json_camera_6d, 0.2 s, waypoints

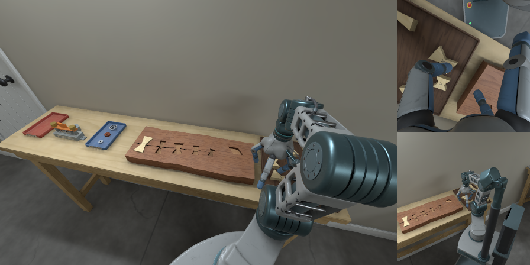R 283 130 686, -1 73 68, -85 -36 38, 76, tips 0 -48 158, 124 0 138, 0 47 157, -124 0 138. Base. Camera 647, 0 -74 -67
{"arm": {"position": [0.283, 0.130, 0.686], "rotation": [-0.526, 0.573, -0.628, -0.850, -0.365, 0.380], "gripper": 0.076, "thumb": [0.000, -0.048, 0.158], "index": [0.124, 0.000, 0.138], "middle": [0.000, 0.047, 0.157], "ring": [-0.124, 0.000, 0.138]}, "base": [0.000, 0.000, 0.000]}

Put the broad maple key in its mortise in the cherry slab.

{"arm": {"position": [0.326, 0.141, 0.681], "rotation": [-0.548, 0.567, -0.615, -0.836, -0.374, 0.401], "gripper": 0.076, "thumb": [0.000, -0.048, 0.158], "index": [0.124, 0.000, 0.138], "middle": [0.000, 0.047, 0.158], "ring": [-0.124, 0.000, 0.138]}, "base": [0.000, 0.000, 0.000]}
